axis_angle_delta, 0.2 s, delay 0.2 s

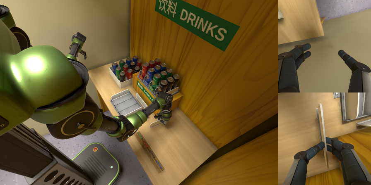R 565 -319 101, 7 14 -99, 42 90 15, 0, tips 0 -7 144, 12 7 146, -12 7 146. L 516 601 212, 19 18 -97, -82 58 -5, 72, tips 0 45 146, 12 -44 146, -12 -44 147. Base. Camera 45 -471 1010, 52 38 -77, 65 -76 6

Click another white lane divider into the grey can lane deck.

right position: -6.2 7.5 3.9; rotation: 0.09 -0.42 0.90 3.2; thumb: 0.0 3.6 -2.9; index: 0.0 -3.2 -2.1; middle: 0.0 -3.2 -2.0
left position: 0.0 0.0 0.0; gripper: 7.3; thumb: 0.0 0.0 0.0; index: 0.0 0.0 0.0; middle: 0.0 0.0 0.0
base: 0.0 0.0 0.0
